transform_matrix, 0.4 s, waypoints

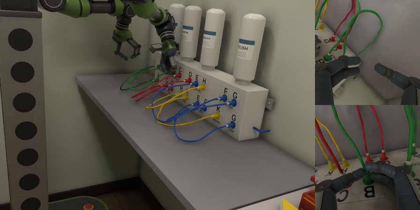R 487 80 114, 12 -1 -99, 12 99 0, 2, tips 0 -12 128, 12 3 131, -12 11 131. L 378 262 141, 29 -26 -92, -53 76 -38, 26, tips 0 22 129, 12 -21 130, -12 -21 130. Base. Camera -188 -1060 436, 46 82 -34, 89 -46 9
right matrix: -0.985 0.123 0.117 0.487 0.123 0.992 -0.011 0.080 -0.118 0.003 -0.993 0.114; gripper: 0.002; thumb: 0.000 -0.012 0.128; index: 0.012 0.003 0.131; middle: -0.012 0.011 0.131
left matrix: -0.798 -0.527 0.291 0.378 -0.596 0.759 -0.260 0.262 -0.084 -0.382 -0.921 0.141; gripper: 0.026; thumb: 0.000 0.022 0.129; index: 0.012 -0.021 0.130; middle: -0.012 -0.021 0.130
base: 0.000 0.000 0.000

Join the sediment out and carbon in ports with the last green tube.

right matrix: -0.987 0.102 0.127 0.493 0.102 0.995 -0.005 0.080 -0.127 0.008 -0.992 0.115; gripper: 0.000; thumb: 0.000 0.000 0.120; index: 0.012 -0.007 0.125; middle: -0.012 0.001 0.125
left matrix: -0.799 -0.528 0.289 0.378 -0.596 0.759 -0.260 0.262 -0.082 -0.380 -0.921 0.141; index: 0.012 -0.022 0.130; middle: -0.012 -0.021 0.131
